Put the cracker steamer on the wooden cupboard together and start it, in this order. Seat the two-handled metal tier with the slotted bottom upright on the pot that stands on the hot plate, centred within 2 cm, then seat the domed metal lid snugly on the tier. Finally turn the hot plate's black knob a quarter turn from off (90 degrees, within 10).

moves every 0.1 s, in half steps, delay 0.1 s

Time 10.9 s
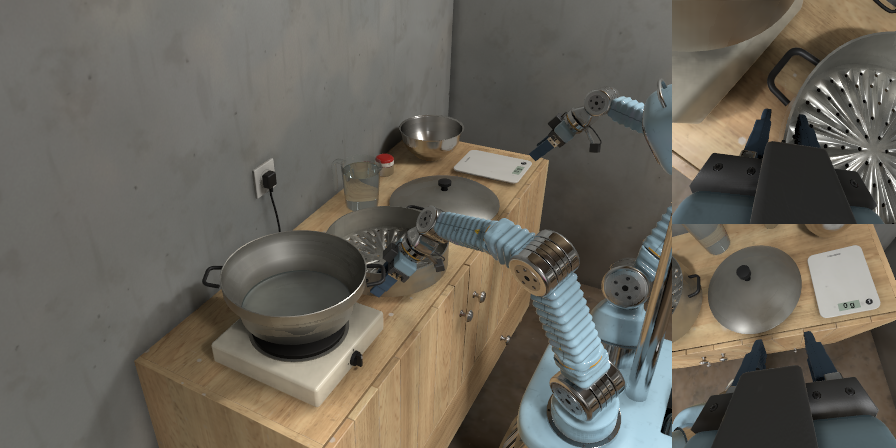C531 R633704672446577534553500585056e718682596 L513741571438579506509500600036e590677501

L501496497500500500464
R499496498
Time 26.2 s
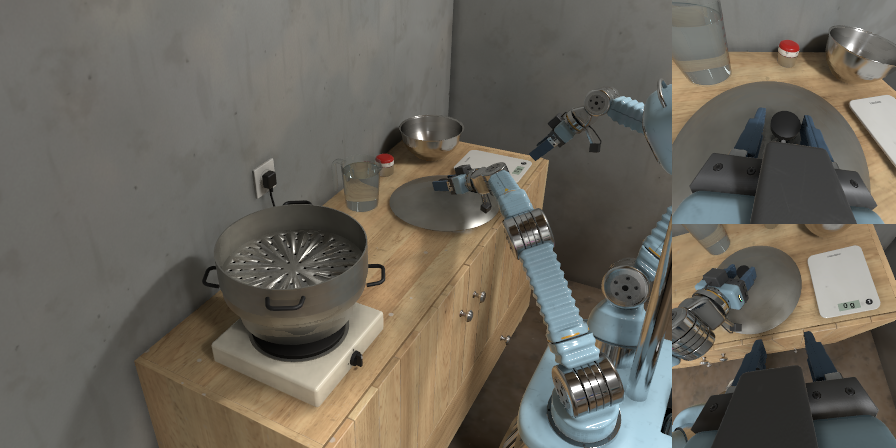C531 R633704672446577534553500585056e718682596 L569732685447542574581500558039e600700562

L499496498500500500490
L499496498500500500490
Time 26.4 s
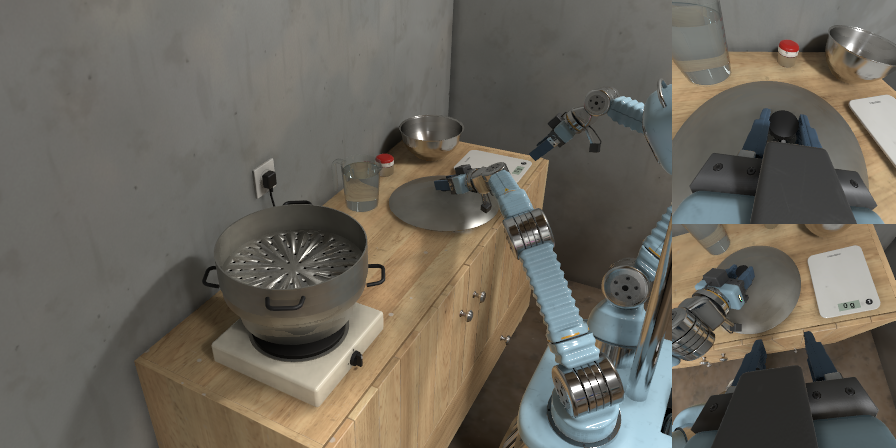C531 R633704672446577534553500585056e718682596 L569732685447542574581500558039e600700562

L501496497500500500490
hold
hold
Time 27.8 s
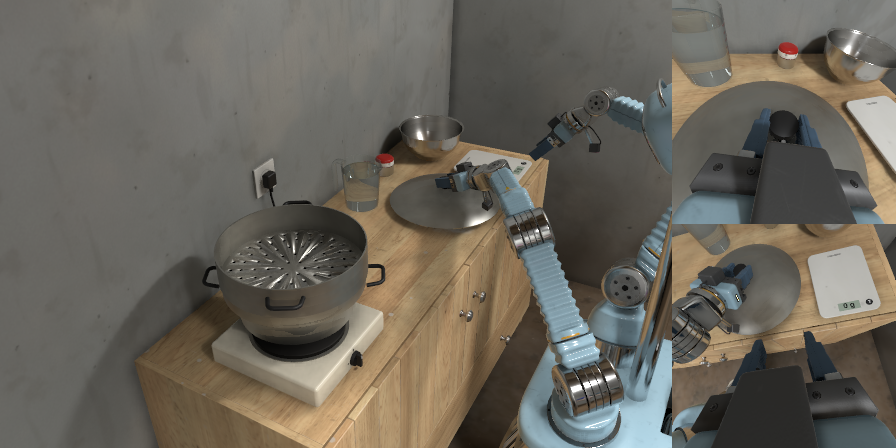C531 R633704672446577534553500585056e718682596 L571726683447542574581500558039e600696558

L463418422500496500500
L456420416500494500500e475454426
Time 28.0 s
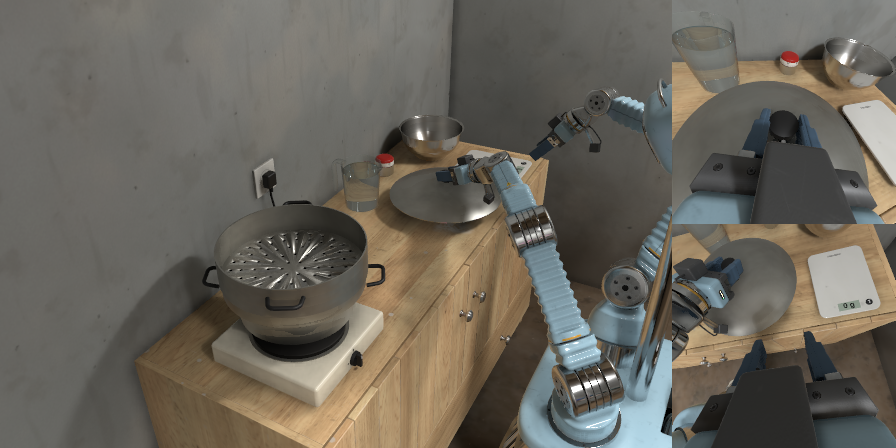C531 R633704672446577534553500585056e718682596 L568718677447542573581500559039e599691551

L451424411e474458422
L448424410501494502500e477462421
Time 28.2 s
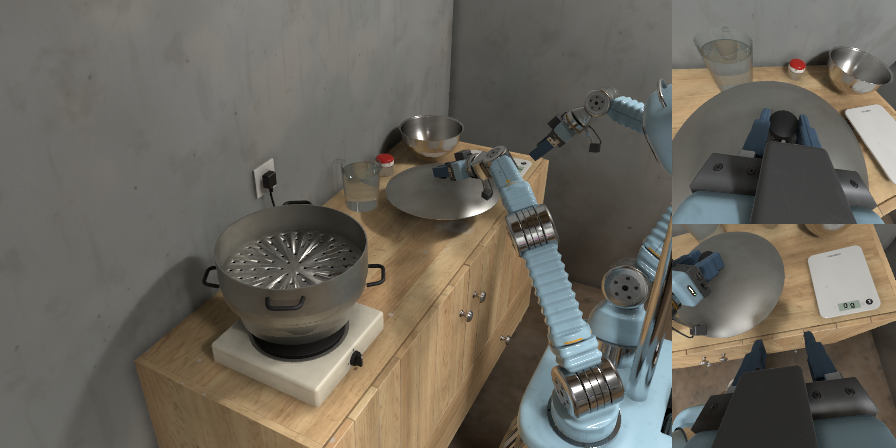C531 R633704672446577534553500585056e718682596 L564711668445542572580500560039e596687544

L451426411
L451426411500494500500
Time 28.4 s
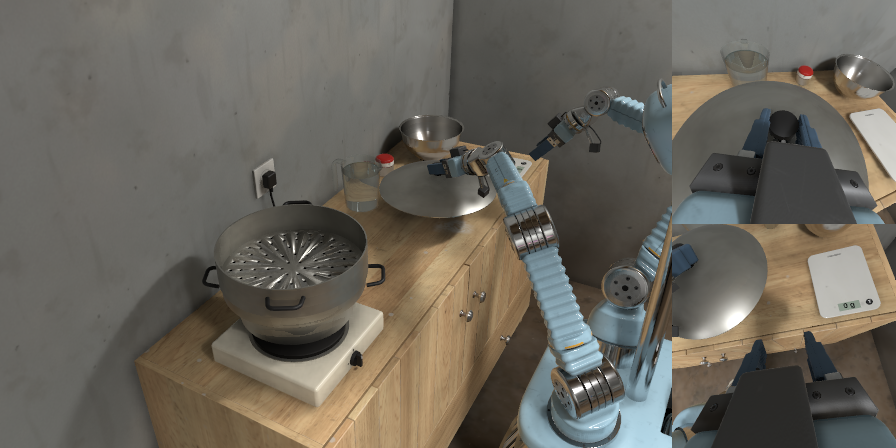C531 R633704672446577534553500585056e718682596 L559704660444542572579500561039e594683536

L451426411
L451426411500494500500
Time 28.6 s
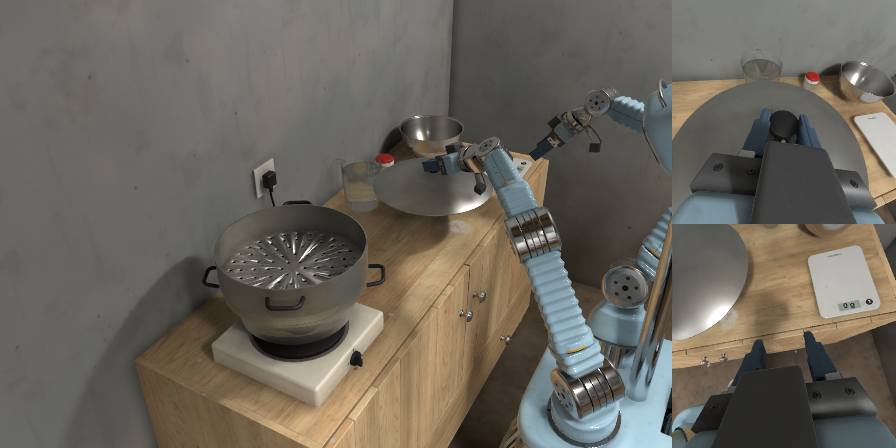C531 R633704672446577534553500585056e718682596 L554697651443542571578500562039e593680529

L451424411
L453426412503494501500
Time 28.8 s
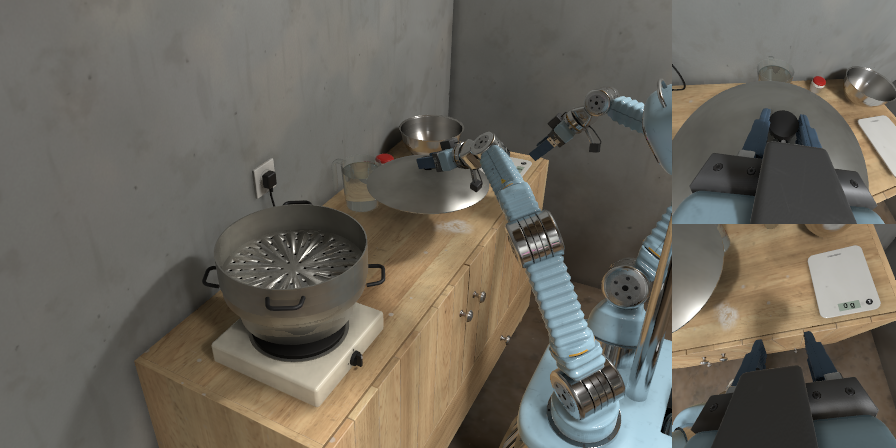C531 R633704672446577534553500585056e718682596 L548689641442543570577500564039e592679522

L451424411
L451426411500494500500
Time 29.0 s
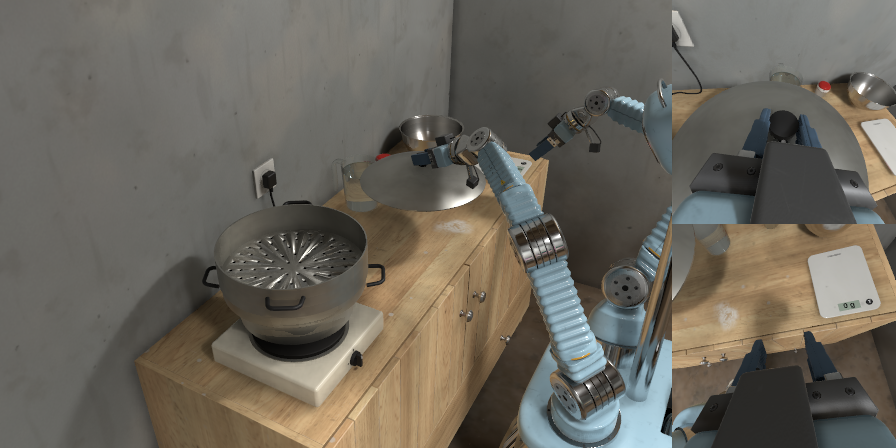C531 R633704672446577534553500585056e718682596 L543682632441542569576500565039e592677516

L446430411500494500500
L443436407500492500500
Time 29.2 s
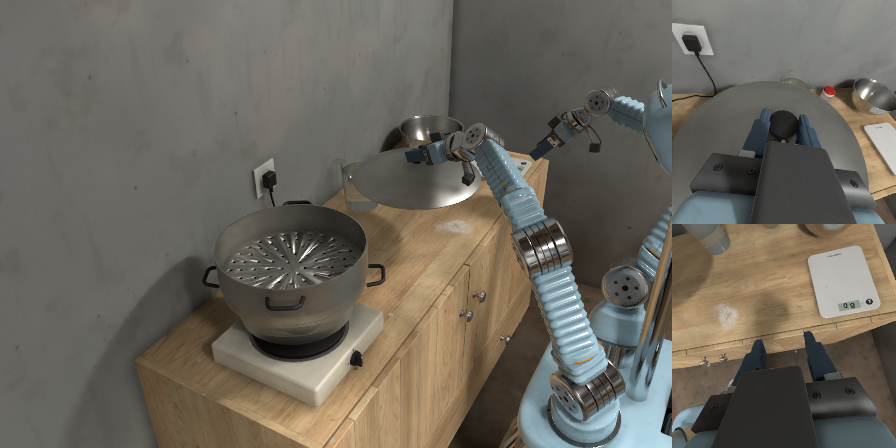C531 R633704672446577534553500585056e718682596 L540677626440542568575500566039e592676511

L439444407503492501500
L434450404500490500500
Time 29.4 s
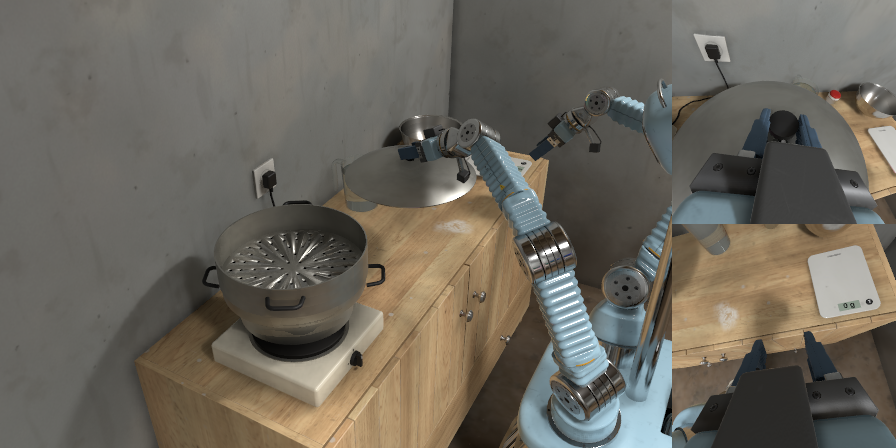C531 R633704672446577534553500585056e718682596 L534671617439542567574500568039e592676506

L429458404500490500500
L425466405500488500500
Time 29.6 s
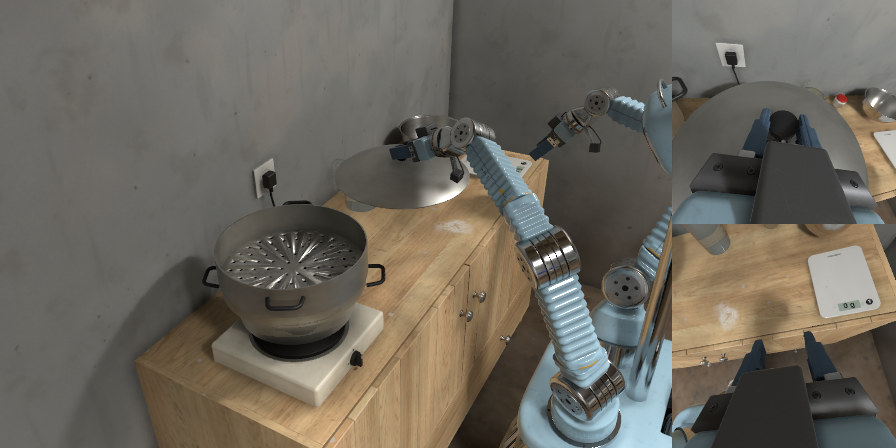C531 R633704672446577534553500585056e718682596 L527667608437542565572500570039e592676502

L422476406501486502500
L420484407501486502500
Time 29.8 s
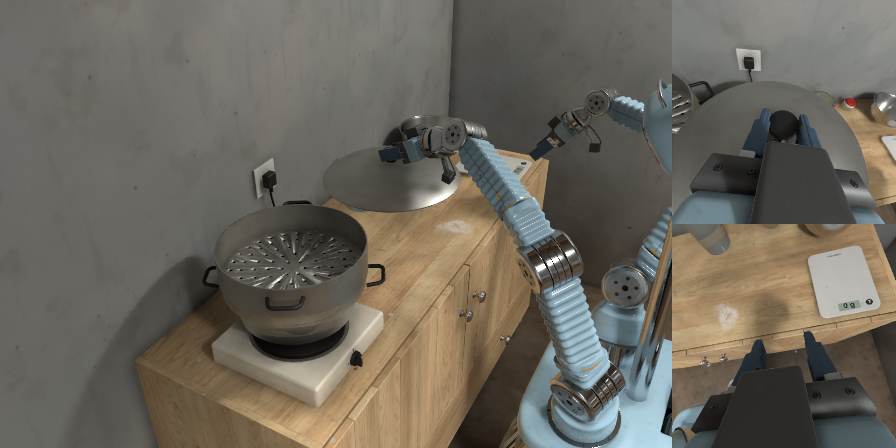C531 R633704672446577534553500585056e718682596 L520664599434542562569500572039e592676499

L418490408501486502500
L415496406500484500500
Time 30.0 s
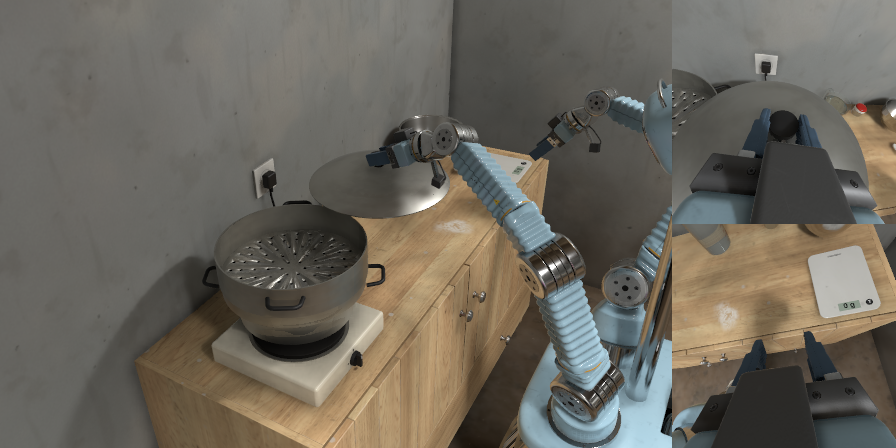C531 R633704672446577534553500585056e718682596 L512663590431542560566500575039e592676496

L413496407500484500500
L416496408500484500500
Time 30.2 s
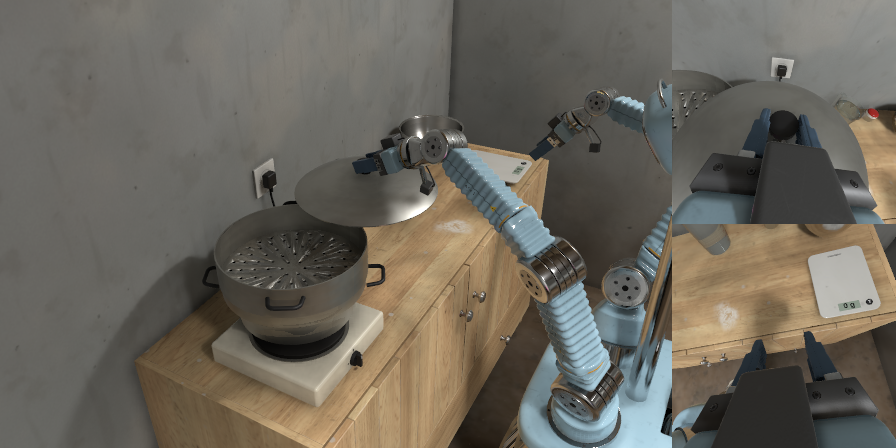C531 R633704672446577534553500585056e718682596 L503663581428542556562500579039e591677495

L416498408500484500500
L416498408500484500500
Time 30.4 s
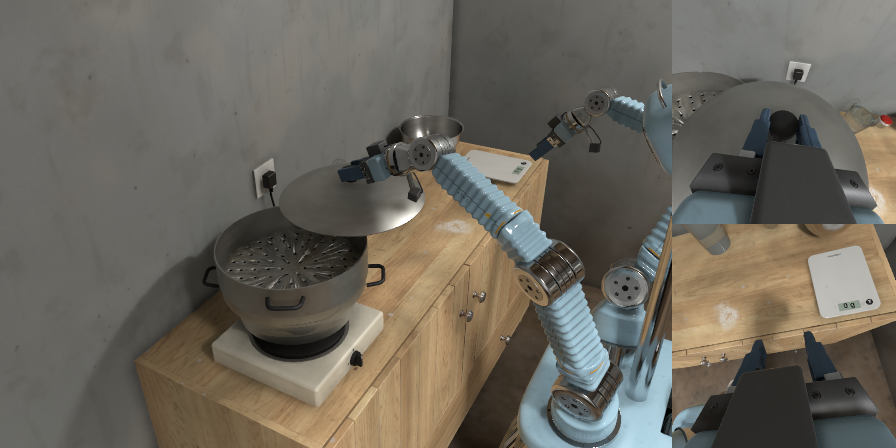C531 R633704672446577534553500585056e718682596 L495663572426542552558500582039e589677494

L417496410503484501500
L417496410501484502500
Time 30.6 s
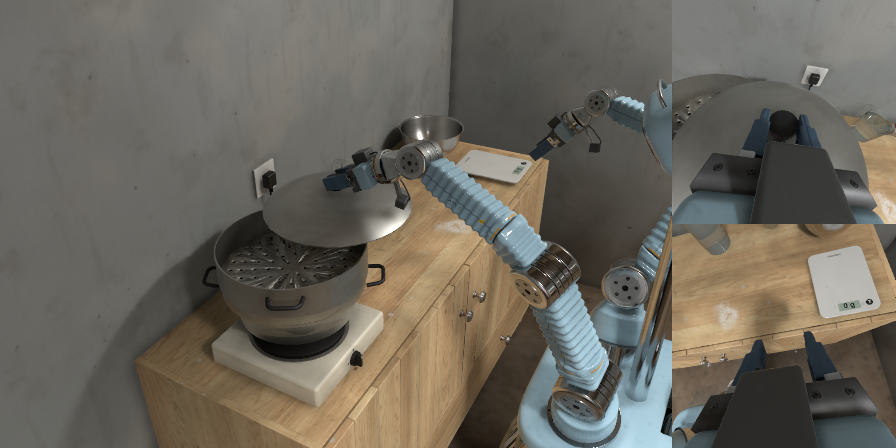C531 R633704672446577534553500585056e718682596 L487663563423543548553500585039e587679494

L419498411501484502500
L422498414500484500500
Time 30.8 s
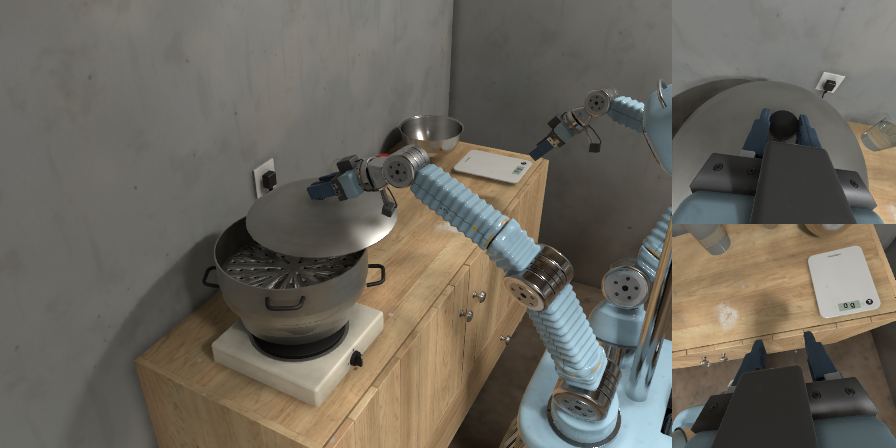C531 R633704672446577534553500585056e718682596 L478663555421542544549500587039e583680494

L436498429500488500500
L453496448500490500500
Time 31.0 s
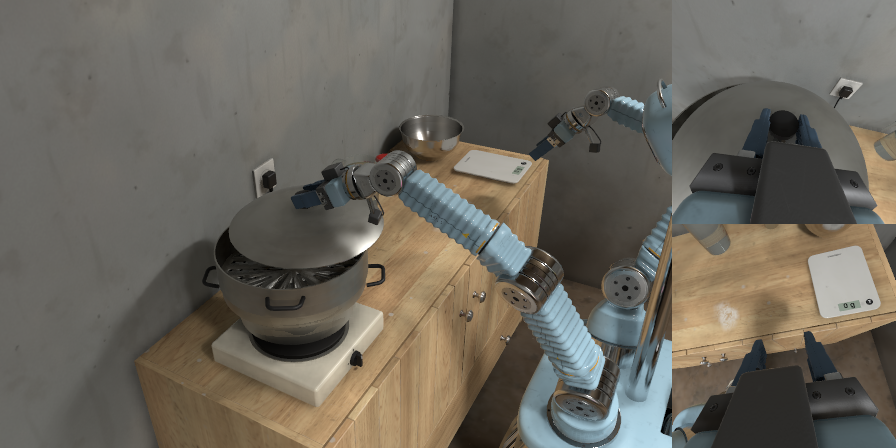C531 R633704672446577534553500585056e718682596 L471664546419542540544500590039e579683496

L477494470501494502500
L494494487
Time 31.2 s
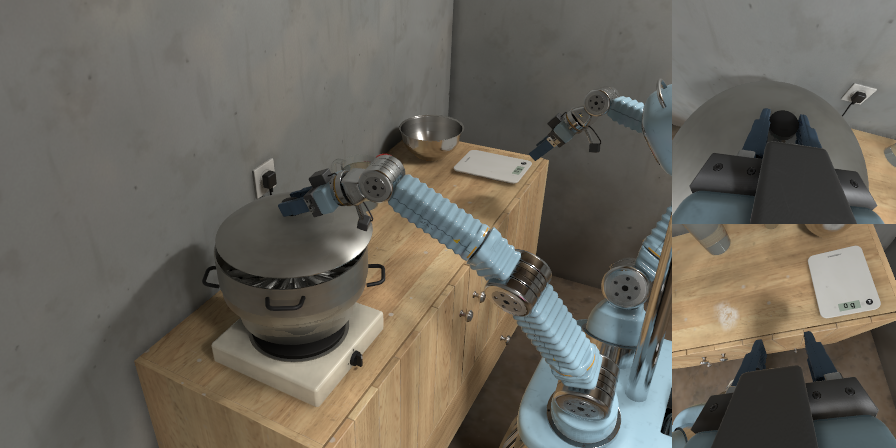C531 R633704672446577534553500585056e718682596 L466664542418542538542500591039e576684496

hold
hold
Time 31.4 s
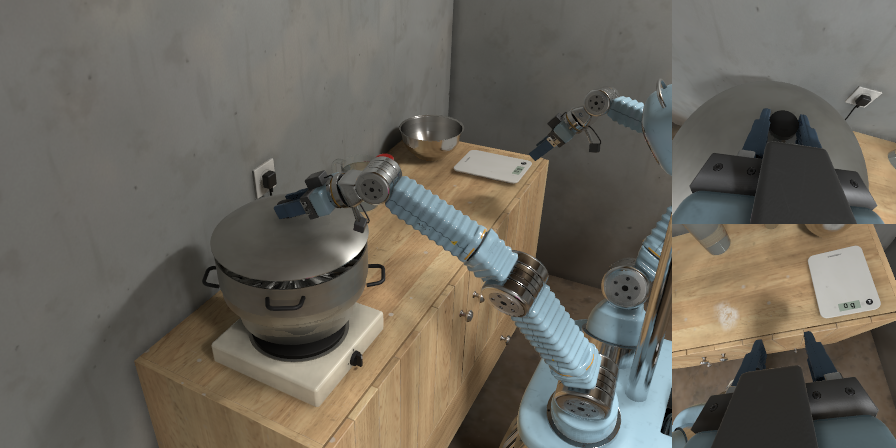C531 R633704672446577534553500585056e718682596 L466664541417542538541500591039e577684496

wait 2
L503496501
hold
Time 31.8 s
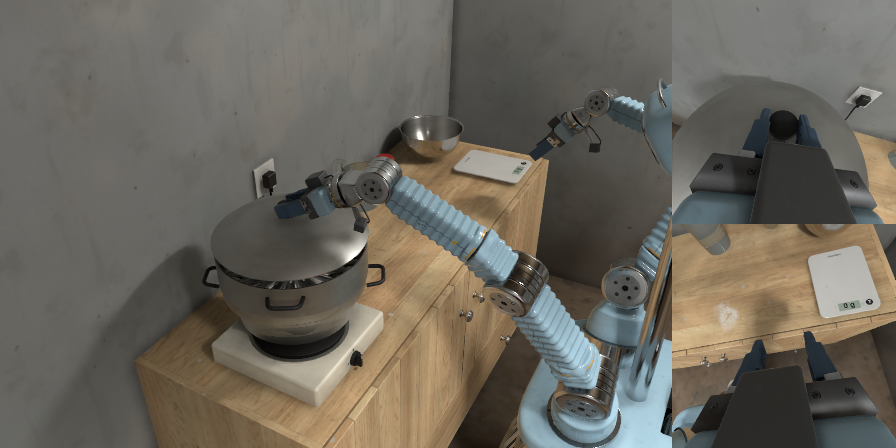C531 R633704672446577534553500585056e718682596 L466664541417542538541500591039e577684496

L503496501
hold
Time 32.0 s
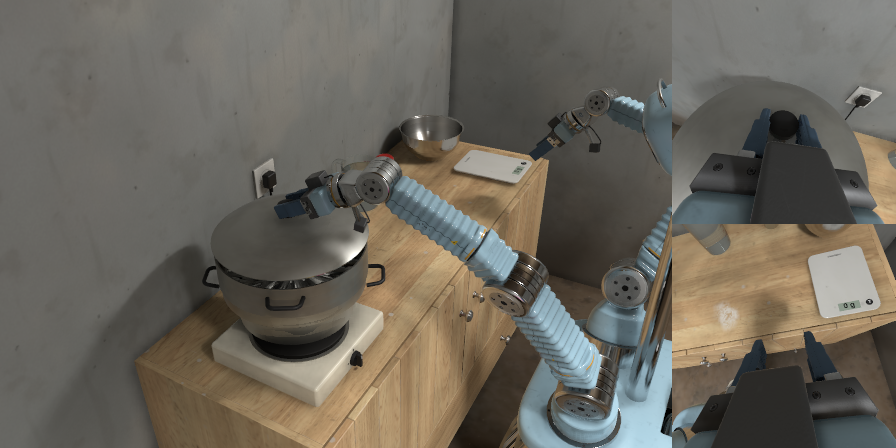C531 R633704672446577534553500585056e718682596 L466664542417542538541500591039e577684496

hold
L503508501
L501520504
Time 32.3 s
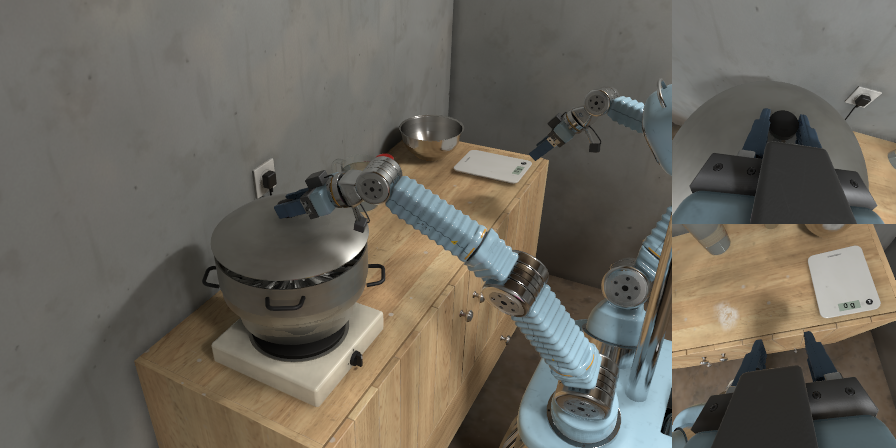C531 R633704672446577534553500585056e718682596 L466664542417542538541500591039e577684496

L503528501
L504526499
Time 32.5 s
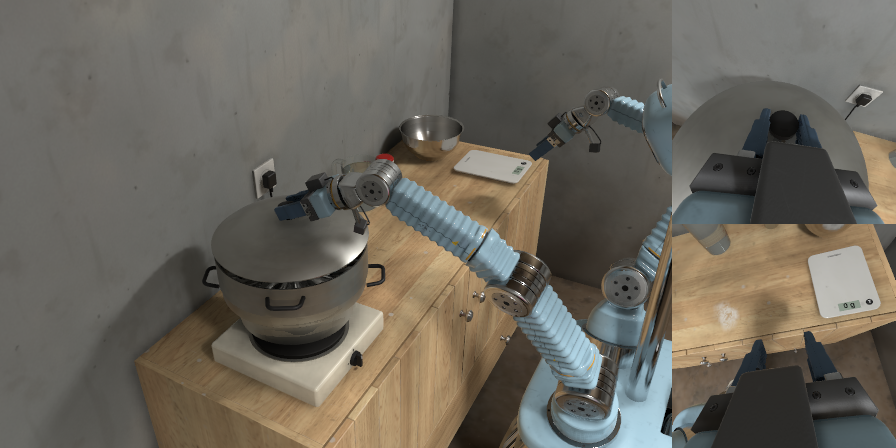C531 R633704672446577534553500585056e718682596 L466668542417542538541500591039e579683494

L504516499
hold
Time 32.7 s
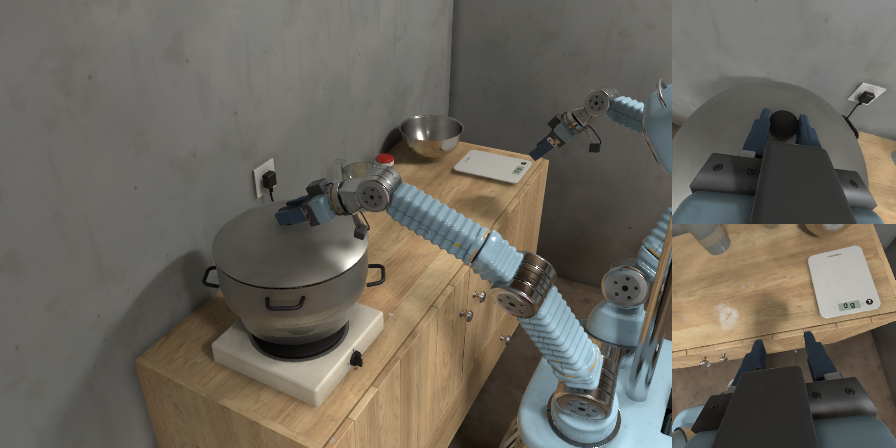C531 R633704672446577534553500585056e718682596 L466670542417542538541500591039e580682492

hold
L502498499500500500525
